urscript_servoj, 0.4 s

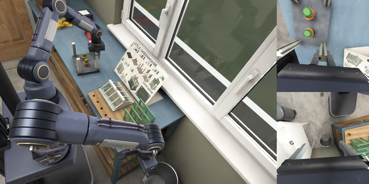R joints 2 4 -20 104 -19 66 -15, 361 -391 1106, 0 0 -100, 0 100 0, 110. L joints 43 41 12 83 -33 50 -106, 455 488 903, -1 0 -100, 100 -4 -1, 22. Torso joints 589. Base. Camera 141 -576 1845, 38 53 -76, 90 -42 16
servoj([0.0304, 0.0705, -0.3494, 1.8082, -0.3301, 1.1551, -0.2603]) # right
rq_move(0) # right
servoj([0.7430, 0.7136, 0.2157, 1.4509, -0.5836, 0.8713, -1.8473]) # left
rq_move(205) # left
set_torso([0.589])
set_base([0.000, 0.000, 0.0000])

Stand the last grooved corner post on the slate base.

servoj([0.7439, 0.7330, 0.2092, 1.4497, -0.5905, 0.8522, -1.8430]) # left
rq_move(231) # left
set_base([0.000, 0.000, -0.0001])
